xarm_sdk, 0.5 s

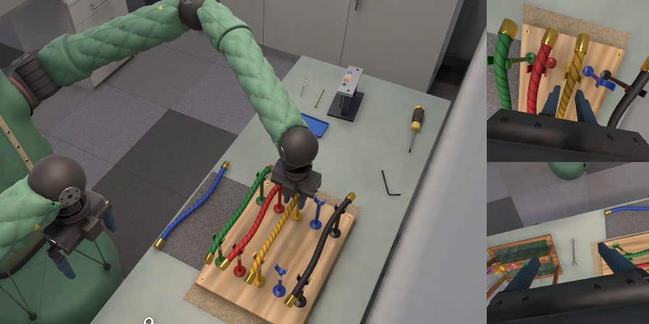R 673 -163 288, 0 0 -100, 0 100 0, 110. L 930 248 125, 0 5 -100, 100 0 0, 29. Camera 1187 -441 1097, -34 57 -75, 87 49 -2
right.set_servo_cartesian([672.8, -163.3, 287.5, -179.9, -0.1, -179.9])
right.set_gripper_position(850)
left.set_servo_cartesian([929.7, 247.7, 125.5, 179.8, -2.9, 89.8])
left.set_gripper_position(226)

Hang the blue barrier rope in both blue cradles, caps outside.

right.set_servo_cartesian([672.6, -163.4, 287.7, -179.9, 0.0, -179.9])
left.set_servo_cartesian([926.9, 248.0, 157.2, 179.7, -2.9, 89.8])
